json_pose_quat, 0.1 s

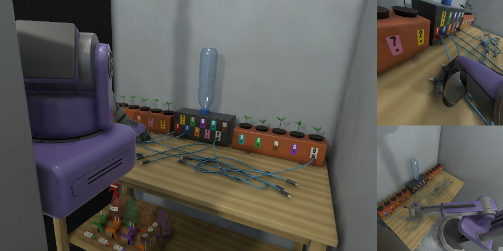R 691 235 -3, 41 11 -91, 23 -97 -1, 0, tips 17 35 104, 19 59 104, 6 36 86, -9 32 79, -18 32 69. Base. Camera -306 -406 444, 89 35 -30, 38 -92 5
{"arm": {"position": [0.691, 0.235, -0.003], "rotation": [0.032, -0.970, -0.111, -0.215], "gripper": 0.000, "thumb": [0.017, 0.035, 0.104], "index": [0.019, 0.059, 0.104], "middle": [0.006, 0.036, 0.086], "ring": [-0.009, 0.032, 0.079], "little": [-0.018, 0.032, 0.069]}, "base": [0.000, 0.000, 0.000]}

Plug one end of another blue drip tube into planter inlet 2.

{"arm": {"position": [0.690, 0.238, -0.007], "rotation": [0.036, -0.970, -0.103, -0.219], "thumb": [0.022, 0.061, 0.085], "index": [0.025, 0.036, 0.084], "middle": [0.006, 0.034, 0.082], "ring": [-0.008, 0.031, 0.075], "little": [-0.017, 0.031, 0.066]}}
